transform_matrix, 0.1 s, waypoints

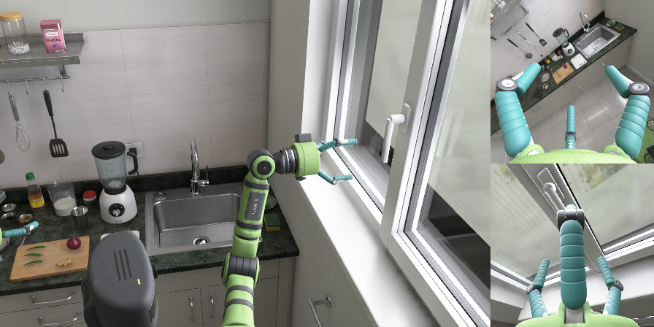R 453 -572 1602, 0 -100 1, -100 0 1, 102. L 373 223 1564, 89 -24 -39, -26 -97 0, 102. Camera -495 -119 2173, 85 -17 -51, -19 -98 0
right matrix: 0.010 -1.000 0.001 0.453 0.012 -0.001 -1.000 -0.572 1.000 0.010 0.012 1.602; gripper: 0.102
left matrix: 0.382 -0.260 0.887 0.373 -0.099 -0.965 -0.241 0.223 0.919 0.005 -0.395 1.564; gripper: 0.102

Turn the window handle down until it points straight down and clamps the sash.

right matrix: 0.001 -1.000 -0.001 0.454 0.005 0.001 -1.000 -0.564 1.000 0.001 0.005 1.602
left matrix: 0.382 -0.261 0.887 0.373 -0.099 -0.965 -0.241 0.222 0.919 0.004 -0.395 1.564
